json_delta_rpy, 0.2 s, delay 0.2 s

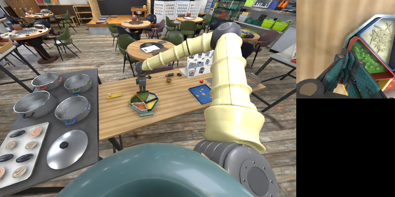R 724 -246 64, -1 0 -100, -97 22 1, 2. Camera 122 -33 685, 60 -27 -75, -41 -91 0

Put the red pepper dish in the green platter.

{"arm": {"position": {"x": -0.2, "y": -0.5, "z": -2.8}, "grip": 0.00}}
